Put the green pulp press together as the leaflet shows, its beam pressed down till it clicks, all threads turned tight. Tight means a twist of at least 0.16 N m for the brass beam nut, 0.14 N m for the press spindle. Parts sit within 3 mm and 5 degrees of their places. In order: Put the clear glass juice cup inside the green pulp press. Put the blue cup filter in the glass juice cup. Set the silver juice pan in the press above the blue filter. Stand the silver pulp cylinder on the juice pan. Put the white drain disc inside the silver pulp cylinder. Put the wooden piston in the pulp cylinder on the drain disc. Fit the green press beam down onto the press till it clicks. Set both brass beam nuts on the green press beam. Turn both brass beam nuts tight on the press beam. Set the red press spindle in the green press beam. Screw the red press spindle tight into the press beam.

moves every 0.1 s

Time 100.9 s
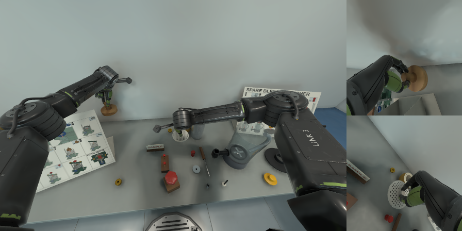C543 R509628346522598501479504598004t515533624i516558626m507545562r490543556l478541551e577558311 L404604383475595480563500422020t515471624i524436625m506435625r490457556l478458551e412559298

R473456505500486501500 L501446496500502500500
R472456506500486500500e486478502 L502448493500505500500
R472456506500486500500e485476501 L500451488500508500500
R472456505501486501500 L499456481500513500500
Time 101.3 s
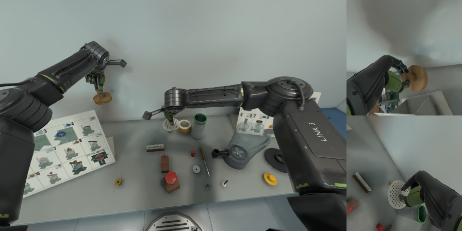C543 R496609350521598505459504591004t515533624i516558626m507545562r490543556l478541551e572548311 L403582381474595482557501418020t515471624i524436625m506435625r490457556l478458551e408549295

R472457505501486501500 L499465477500516500500
R472456505500486501500 L499474477500517500500e471491478
R473457505500486501500 L499482478499518500500
R475459506501487500500 L500487478499518500500
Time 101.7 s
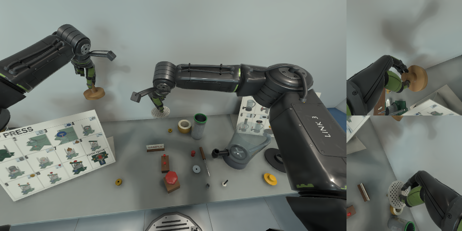C543 R484591353519598509440504580004t515533624i516558626m507545562r490543556l478541551e565541311 L403570372470595490534501406020t515471624i524436625m506435625r490457556l478458551e395545286

R479465505501489500500 L500490478500518500500
R484473503500491501500 L500492478500518499500
R491482501500494501500 L500493479500518499500
R498492500 L500495480500518500500
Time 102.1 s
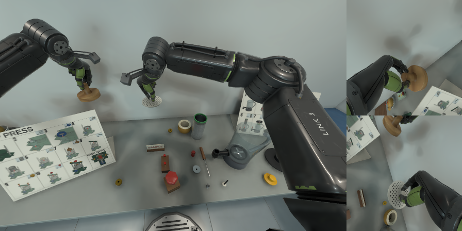C543 R476579355517598512430504571004t515533624i516558626m507545562r490543556l478541551e559537311 L402567363468595499507501400020t515471624i524436625m506435625r490457556l478458551e385546276

L500496479500518500500
L500498479500518500500
L500498480500517500500
L499498480500517500500
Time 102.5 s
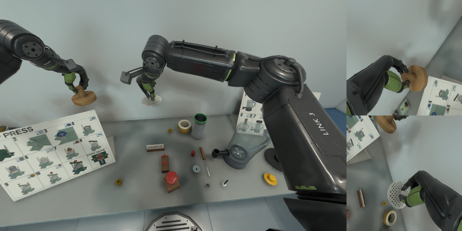C543 R476579355517598512430503571004t515533624i516558626m507545562r490543556l478541551e559537311 L401567356468595507483501402020t515471624i524436625m506435625r490457556l478458551e377549266

L499499480500518499500
Rt502512497 L499500479499518499500
L499499480499518500500e491501480
Re498497499 L500499480500518500500e491502481
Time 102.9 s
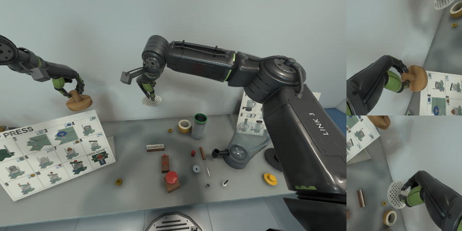C543 R476579355517598512430503571004t515533624i516558626m507545562r490543556l478541551e559537311 L401567348471595514457500410020t515471624i524436625m506435625r490457556l478458551e372551256

L500498479500518500500
L499499479500518500500
L499499479500518500500
L499500479500518500500
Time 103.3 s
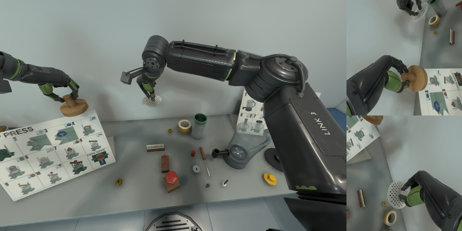C543 R476579356517598512430503571004t515533625i516558626m507545562r490543556l478541551e559536311 L400567338477595523431500428020t515471624i524436625m506435625r490457556l478458551e369554248

L499500479500518499500
L499499478499518499500
L499499478499518500500
L499500478500517500500
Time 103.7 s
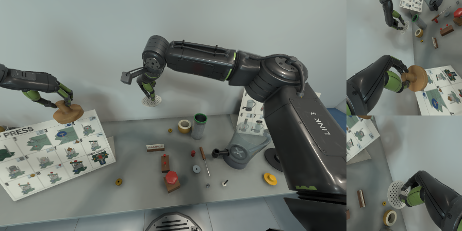C543 R476579356517598512430503571004t515533625i516558626m507545562r490543556l478541551e559537311 L399568329484595528414501449020t515471624i524436625m506435625r490457556l478458551e368555242

L499500480500515500500
L499499485500511500500
L500499490500507500500
R501499499
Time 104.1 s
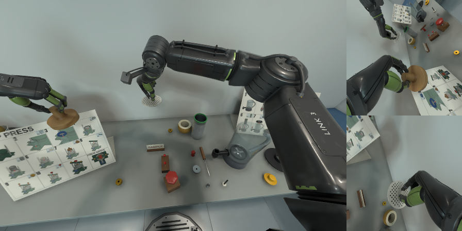C543 R476579356517598512430503571004t515533625i516558626m507545562r490543556l478541551e559537311 L398568323490595531406501465020t515471624i524436625m506435625r490457556l478458551e367556238

hold
hold
L501498499
Lt502483495i497510497m501508497
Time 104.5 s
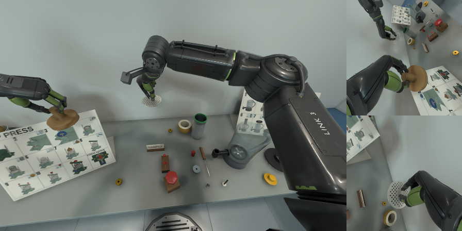C543 R476579356517598512430503571004t515533625i516558626m507545562r490543556l478541551e559537311 L398569323490595530406501466020t515471624i524436625m506435625r490457556l478458551e367556238

R502498498
L502499500
hold
hold
